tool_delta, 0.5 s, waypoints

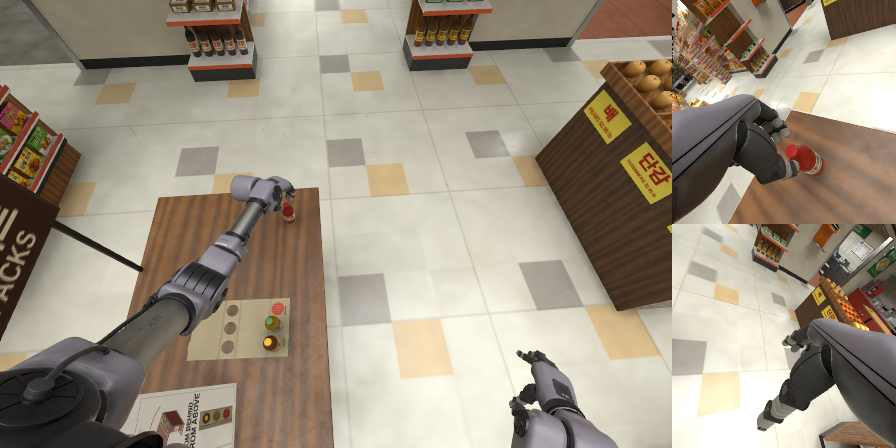R 439 762 -13, 0 100 0, 50 0 87, 96, tips 15 -12 123, 26 105 124, 5 106 125, -16 106 122, -40 102 103. L -180 833 532, 0 100 -1, -51 0 -86, 35, tips 15 -22 124, 23 -72 125, 5 -72 125, -11 -40 66, -27 -37 59. Base. Head 30 62. Camera 961, 0 88 47, 100 0 0

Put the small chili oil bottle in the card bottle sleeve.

R500500500500500500500 L501499518500499500501t500500500i500500500m500500500r500500500l500500500 B500500500 E497500
